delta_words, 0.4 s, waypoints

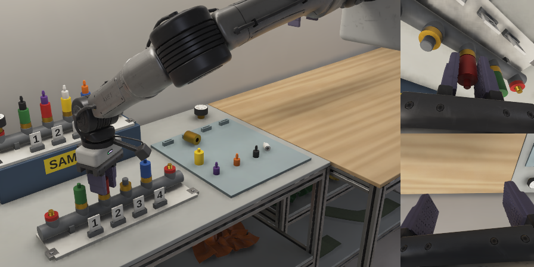R 310 371 1536, 0 100 0, -66 0 -75, 94. L -217 583 940, 0 100 0, -44 0 -90, 24. Base. Camera 1428, 0 44 90, 100 1 0

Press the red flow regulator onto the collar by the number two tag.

R right 0 L right 9 down 18 near 1 tipnear 1 tipright 1 close 23 B500500500
